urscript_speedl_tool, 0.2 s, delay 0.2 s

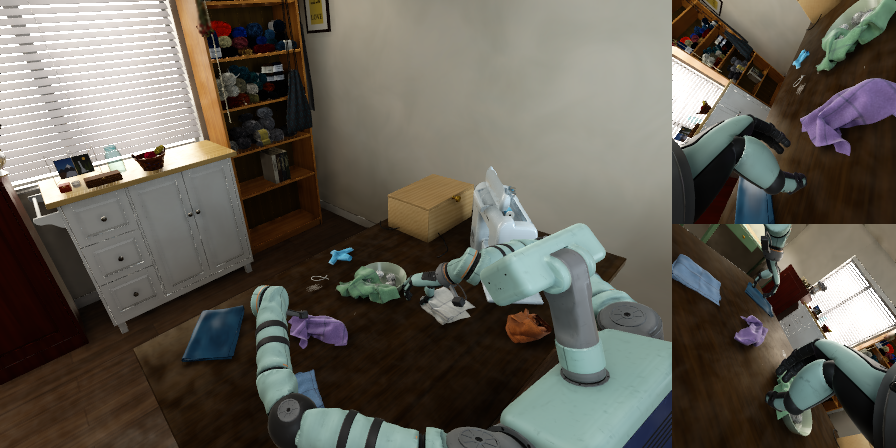R 164 679 804, -16 96 23, -88 -24 42, 23, tips 12 21 104, 18 57 105, 4 57 105. L -214 727 792, -7 100 6, 12 7 -99, 40, tips 13 -13 104, 18 -65 105, 3 -65 105. Base. Camera 845, -4 47 88, 100 8 0

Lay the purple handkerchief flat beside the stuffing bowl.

speedl(in_tool([0.000, 0.000, 0.000, 0.00, 0.00, 0.00]), a=5) # right
rq_move(182) # right
set_thumb([0.000, 0.000, 0.000]) # right
set_index([0.000, 0.000, 0.000]) # right
set_middle([0.000, 0.000, 0.000]) # right
speedl(in_tool([0.033, -0.005, 0.020, 0.02, -0.09, 0.47]), a=5) # left
rq_move(129) # left
set_thumb([0.000, 0.000, 0.000]) # left
set_index([0.000, 0.000, 0.000]) # left
set_middle([0.000, 0.000, 0.000]) # left
set_base([0.000, 0.000, 0.00])
